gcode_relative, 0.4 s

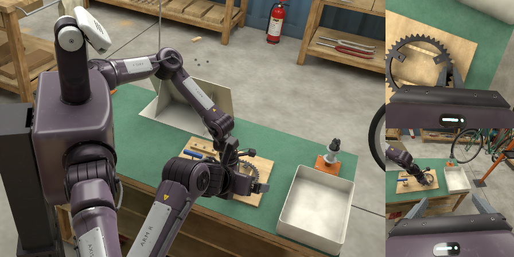R 452 -212 1260, 66 45 -59, 67 -72 20, 110. L 604 126 876, 33 -13 -94, -35 -94 0, 14. Base. Camera 100 -892 1992, 23 76 -61, 97 -23 7

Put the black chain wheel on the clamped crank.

T2 G91 G1 X-12.2 Y30.0 Z65.4 A0.0 B0.1 C3.7 S0.0
